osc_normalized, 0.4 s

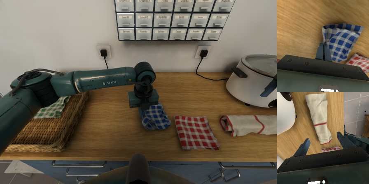R 387 -479 1056, 0 0 -100, -100 0 0, 90. L 434 -17 941, 1 1 -100, 17 -98 -1, 2. Base. Head 0 42. Camera 113 0 1357, 74 0 -67, 0 -100 0

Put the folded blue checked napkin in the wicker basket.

[0.000, 0.000, 0.000, 0.000, 0.000, 0.000, -0.64, -0.001, 0.015, 0.088, 0.000, 0.000, 0.000, 1.00, 0.000, 0.000, 0.000, 0.000, 0.000]
